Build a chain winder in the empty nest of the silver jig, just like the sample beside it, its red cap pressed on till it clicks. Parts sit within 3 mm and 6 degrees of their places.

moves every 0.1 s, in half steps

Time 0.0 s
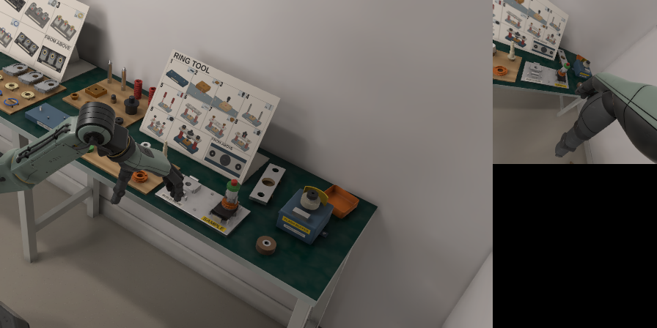C537 R478717490500600500589500546115t519487648i527625649m505626650r484626645e389714485

hold
Rm500498500
Ri497500500m500477498r500488501
Ri495500500m501448482r500451492
Ri493500499m502435455r502430465
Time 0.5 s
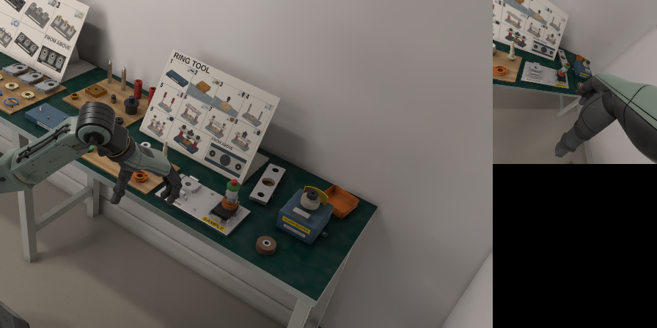C537 R478717490500600500589500546100t519487648i524624649m506587641r483594644e389714485

Rm502452449r503439437
Rm502479463r504470444
hold
Rm501498492r500500491
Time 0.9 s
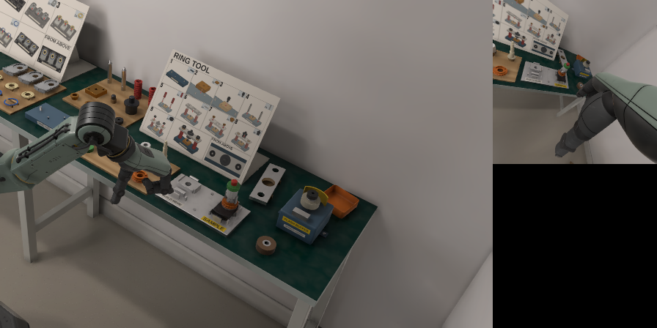C537 R478717490500600500589500546081t520487647i520621650m508553595r487548581e389714485

Ri499500500m500499494
R496502509500504500500t500503501i500497500
R490506522503510501500t500507501i500494500
R482512544503516501500t500510501i500491500
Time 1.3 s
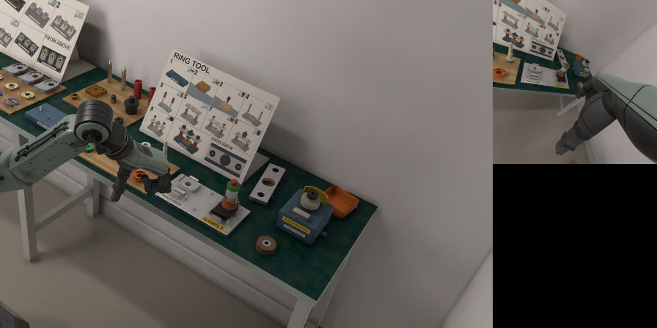C537 R477718493500600501591500541073t520492649i520615650m508552589r487548580e387715486

R476520564501518502500t500511501i500491500
R469524580503518501500t500510500i500490500
R464528592503518501500t500511500i500489500
R460530597503520501500t500510500i500496500
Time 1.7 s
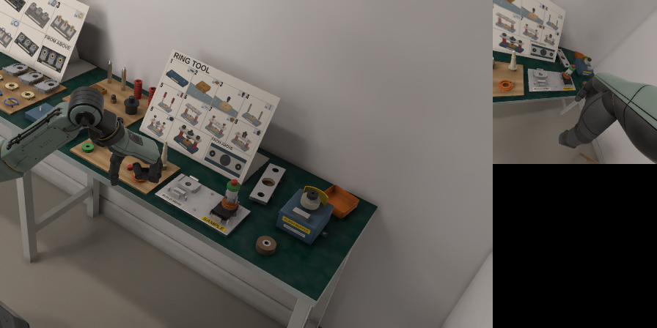C537 R469723512499600503596500528053t520505649i520603650m508552589r487548580e377719493

R460530599503522501500t500509500i500496500
R460530599504522500500t500503500i500495500r500500499
R460530599505522501500t500514500i501482499m500500497r500500497
R461530598505522501500t500499500i500499500m500501500r500500499
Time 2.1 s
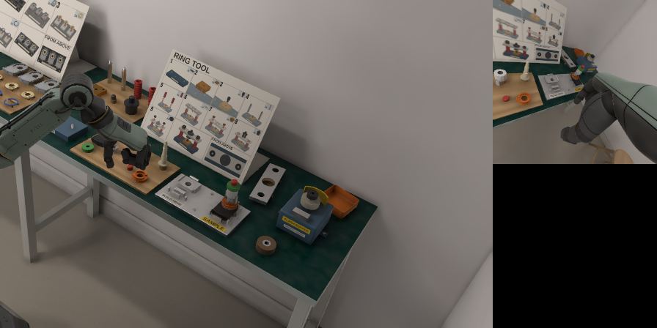C537 R461730534499600506599500511037t520516649i520591650m508552588r487548579e366722499

R461530598504522500500t500503500i500499500m500500501
R460530599504522500500t500496499i499509500m500500502
R460530599504522500500r500500501
R461530598504522500500
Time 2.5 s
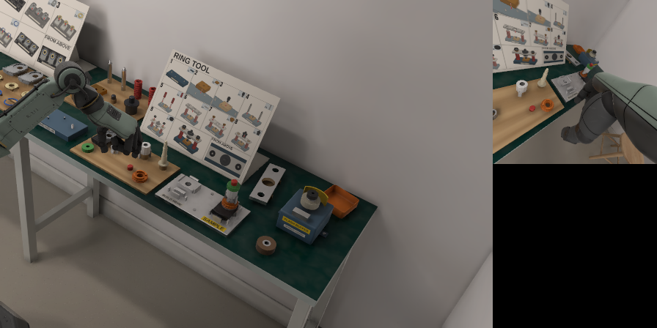C537 R452737555501600508600500493043t520513648i519599650m508552590r487548579e361722503

R461530598505522501500t500499500
R461530598505522501500
R461530598504522500500
R460530599504522500500
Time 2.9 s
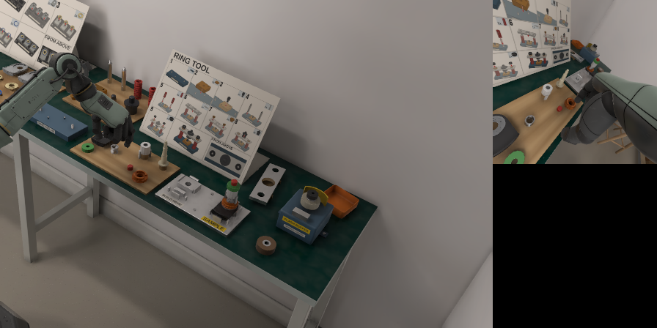C537 R443743577503599510597500476044t520513648i519599650m508552590r487548580e362721511

R460532599504520500500
R460534597504520500500
R464538595504518500500
R468538582504518500500
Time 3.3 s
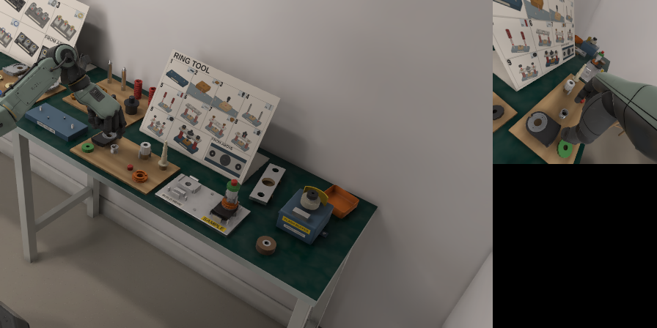C537 R435751598506599512592499461044t520513648i519599650m508552590r487548580e363718523

R472538566504518500500
R482534544504514500500
R492528521504510500500
R497518507503506501500
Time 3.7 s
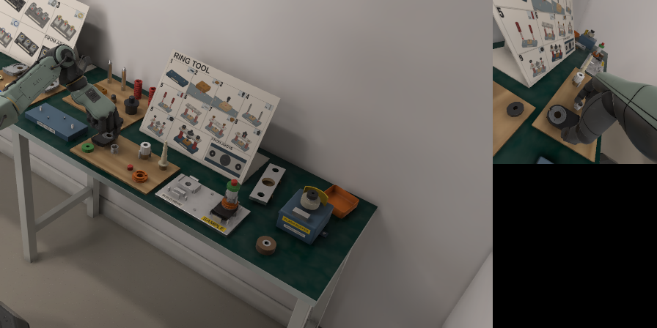C537 R431758606508599514588500452044t520513648i519599650m508552590r487548580e364715531

R498508501
hold
R500502500500500500500
hold
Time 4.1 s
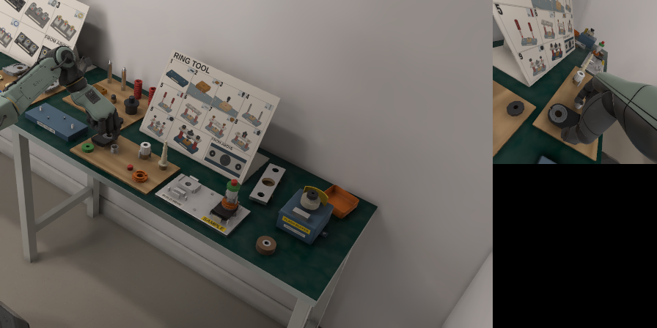C537 R431759607508599514587500452044t520513648i519599650m508552590r487548580e364715531

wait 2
R500502500
R499506503
R499510503500502500500
R498510501
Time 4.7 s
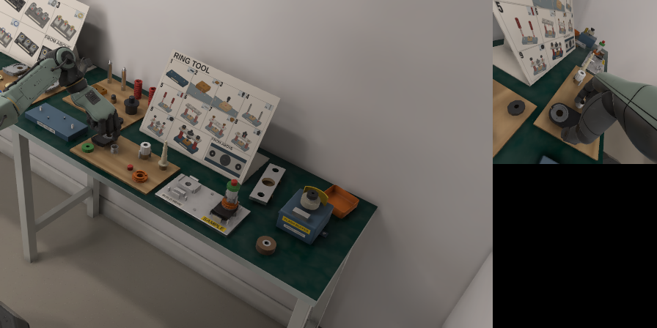C537 R431760607508599514587500451044t520513648i519599650m508552590r487548580e364714532

R498510501500502500500
R498510501500502500500
R500510500500502500500
R500510500500502500500
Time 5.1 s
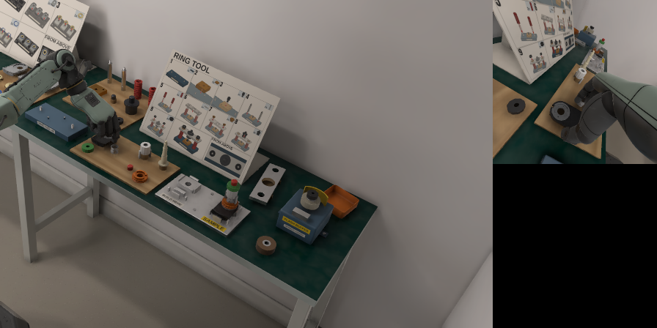C537 R431763607508599514586500450044t520513648i519599650m508552590r487548580e364714532

R500510500500502500500
R500510500
R500510500
R500510500
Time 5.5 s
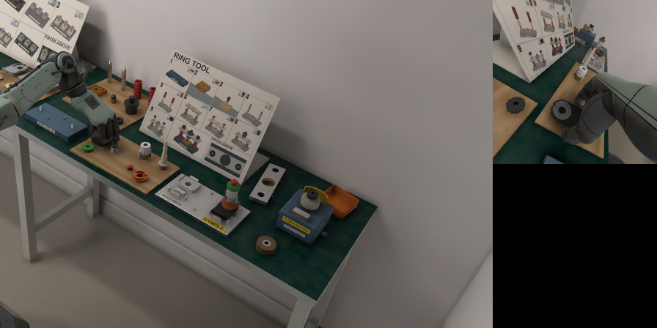C537 R431765607508599514586500449044t520513648i519599650m508552590r487548580e364714532

R500510500
R499510498
R499510498
R500510500
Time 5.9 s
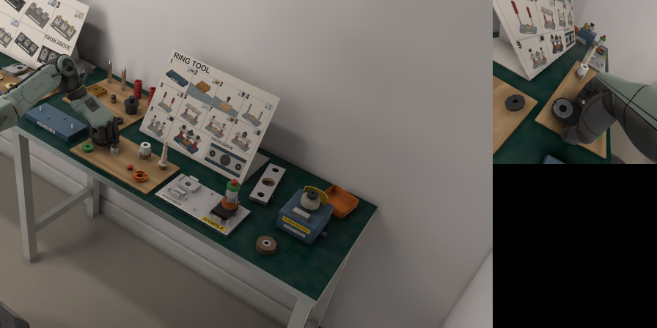C537 R431767607508599514586500449044t520513648i519599650m508552590r487548580e364714532

R500500500
hold
hold
hold
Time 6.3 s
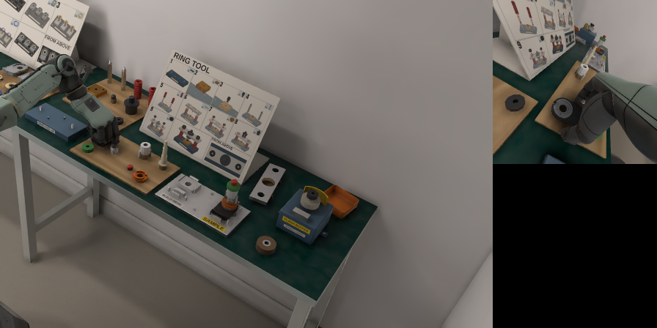C537 R431767607508599513586500449044t520513648i519599650m508552590r487548580e364714532

hold
hold
R498498501
R497496502t500502500i501498500
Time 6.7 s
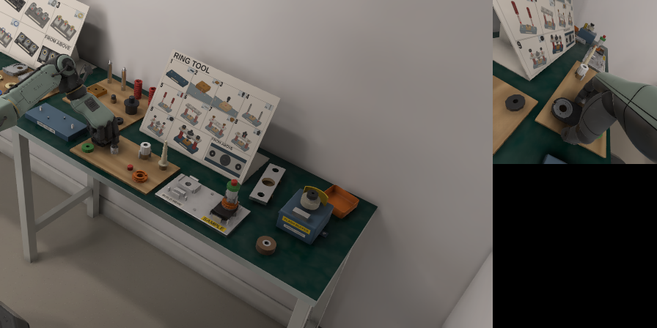C537 R430767607508599514586500449044t520513648i519600650m508552590r487548580e364714532

Rt500506500i501494500
Rt500509500i500491500
Rt500511500i500490500
Rt500502500i500498500
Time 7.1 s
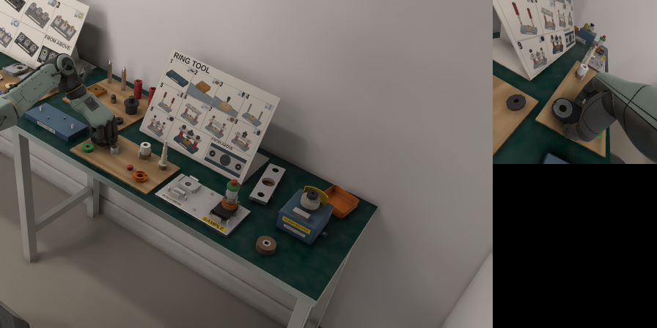C537 R430766607508599514586500449032t520521649i520591650m508552590r487548580e364714532

Rt500509499i501491499m500500498r500500498
Rt501518497i502481497m500500496r500500496
Rt502525495i503475495
Ri503477495m500500496r500500496
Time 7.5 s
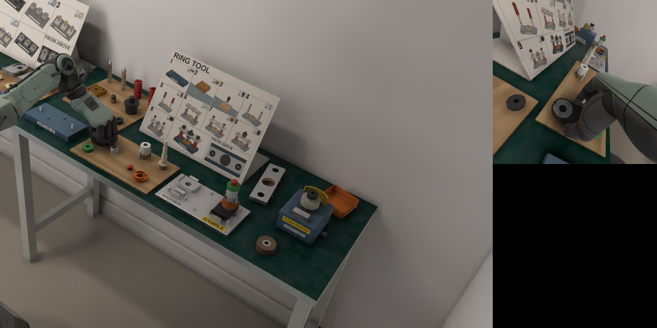C537 R430766607508599514586500449030t519522648i520589650m508552586r487548576e364714532

Rt502527494i503475494m500500496r500500497
Rm500500496r500500497
Rm500500496r500500497
Rt503526494m500500496r500501497
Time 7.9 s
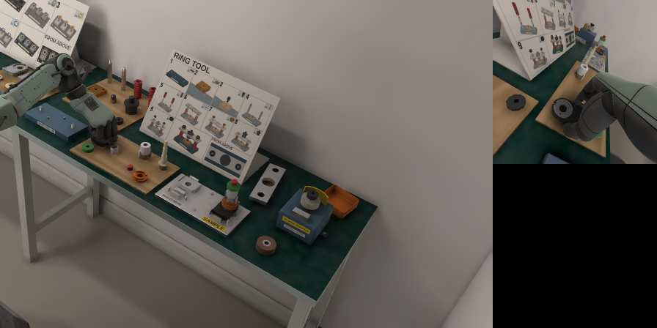C537 R430766607508599514586500449029t519522648i519589650m508552581r487549572e364714532

R500496500
R502480499m500500497r500501497
R502462496
R511446487m500501498r500501498
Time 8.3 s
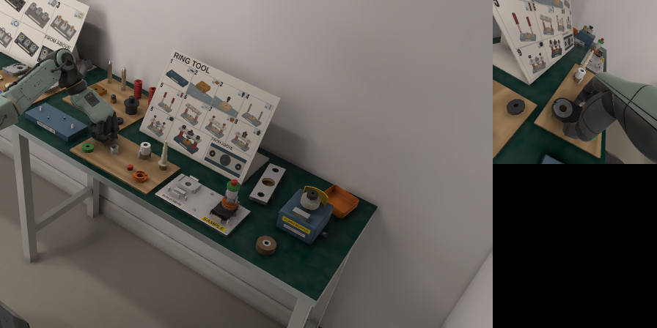C537 R431761607508599514586500449029t520523648i519589650m508553577r487550569e364714532

R520438471
R534442451t502526494m500501498r499502499
R549452435
R560464426
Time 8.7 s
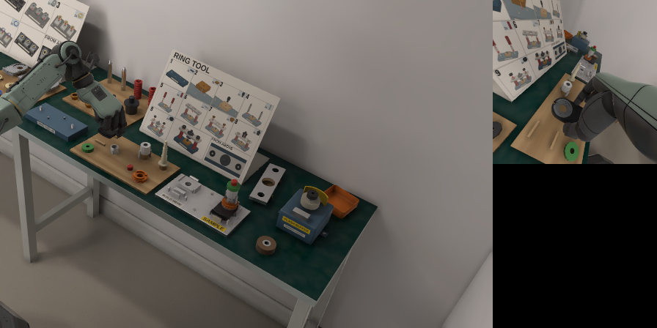C537 R439749595508599514586500449030t520523648i519589650m508554575r486552568e366716528

R566474425500502500500
R570484427
R574490429
R579494433
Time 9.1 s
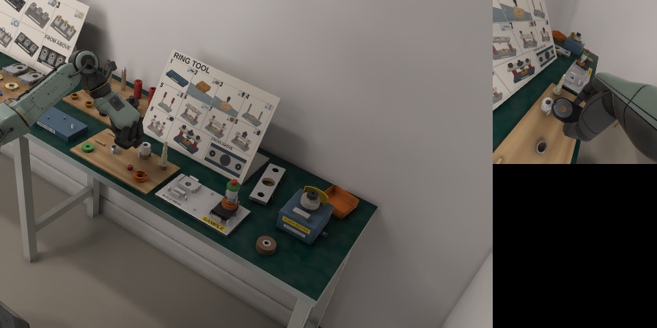C537 R455745580507599514586501449030t520523648i519589650m508554575r486552568e370717521

R583496436
R586498441
R587500447
R590506452
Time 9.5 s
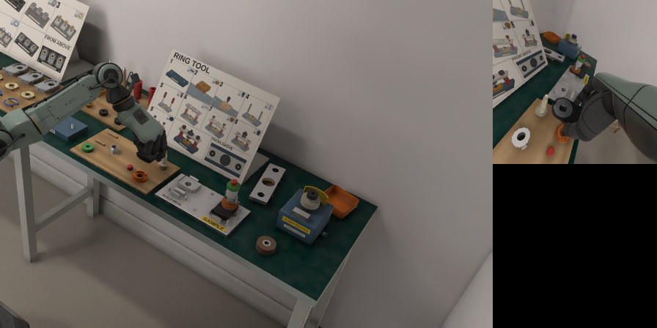C537 R475745567507599514586501449030t520523648i519589650m508554575r486552568e377715519

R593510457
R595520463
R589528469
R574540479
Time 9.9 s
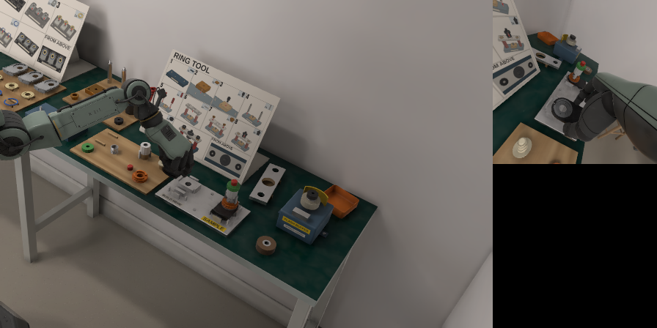C537 R495750559507599514586501449030t520523648i519589650m508554575r486552568e389711519

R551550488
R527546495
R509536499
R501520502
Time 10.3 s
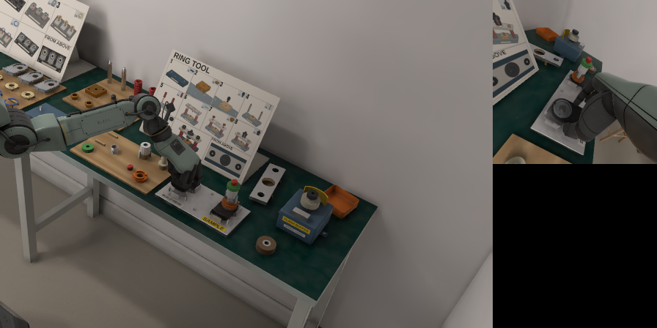C537 R500759558508599514586501448011t521535646i521576647m508554575r486552568e393709519

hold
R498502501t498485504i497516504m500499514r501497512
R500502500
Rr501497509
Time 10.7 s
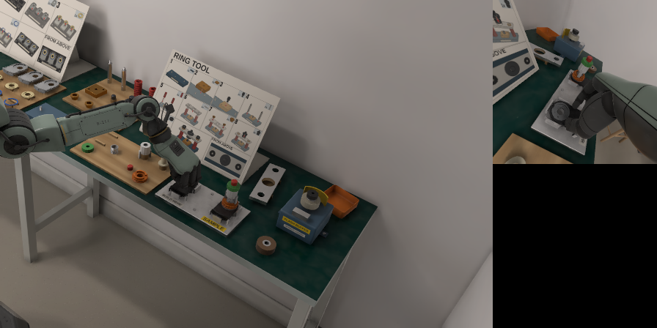C537 R500760558508599514586500448018t520530648i520583649m508552587r487549578e393709519

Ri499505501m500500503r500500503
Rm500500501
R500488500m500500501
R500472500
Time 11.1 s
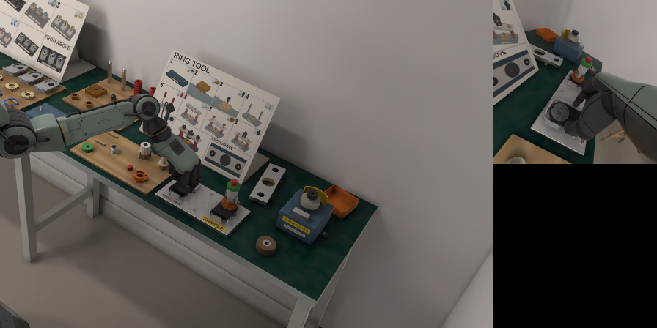C537 R500758558508599514586500448023t519527648i519586650m508552589r487549580e393709519

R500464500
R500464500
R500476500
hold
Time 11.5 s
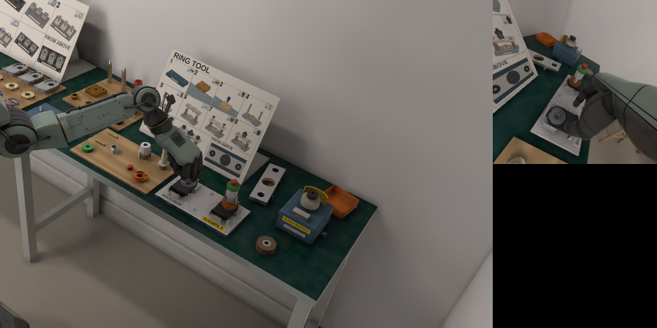C537 R500752558508599514586500448023t519527648i519586650m508552589r487549580e393709520

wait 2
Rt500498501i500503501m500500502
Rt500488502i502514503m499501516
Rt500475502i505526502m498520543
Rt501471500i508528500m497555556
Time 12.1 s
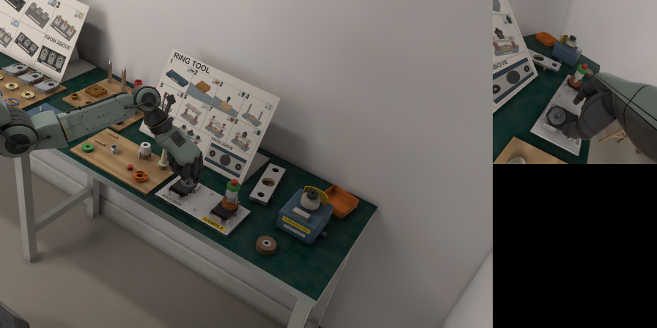C537 R500752558508599514586500448042t519516651i521600653m507553608r487549580e393709520

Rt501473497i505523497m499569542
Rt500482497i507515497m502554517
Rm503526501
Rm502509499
